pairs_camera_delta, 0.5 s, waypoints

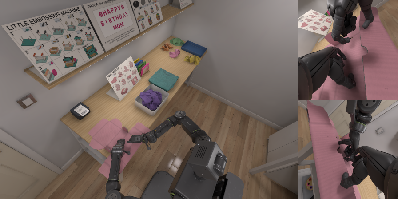R -138 354 1153, -39 41 82, -92 -13 -37, 28, tips 12 11 90, 13 67 92, 6 37 63, -8 34 56, -18 33 50. L -219 393 1164, -12 62 77, -7 77 -63, 29, tips 11 -11 91, 13 -69 91, 6 -37 63, -9 -34 55, -18 -33 50. Base. Camera 1169, 12 -63 -77

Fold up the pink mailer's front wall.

R: position x=-4 y=+2 z=+7 rotation rx=-0.1 ry=-0.3 rz=-0.1 grip=-1 thumb thumb_x=+1 thumb_y=+0 thumb_z=+0 index index_x=+0 index_y=+0 index_z=+0 middle middle_x=+0 middle_y=+0 middle_z=+0 ring ring_x=+0 ring_y=+0 ring_z=-1 little little_x=+0 little_y=+0 little_z=+0 | L: position x=-1 y=+7 z=+6 rotation rx=-0.4 ry=+0.2 rz=-0.2 grip=-6 thumb thumb_x=+2 thumb_y=-4 thumb_z=+0 index index_x=+1 index_y=+5 index_z=+0 middle middle_x=+0 middle_y=+0 middle_z=-5 ring ring_x=+0 ring_y=+0 ring_z=-4 little little_x=+1 little_y=+0 little_z=-4 | base forward=+0 left=+0 turn_left=+0.0
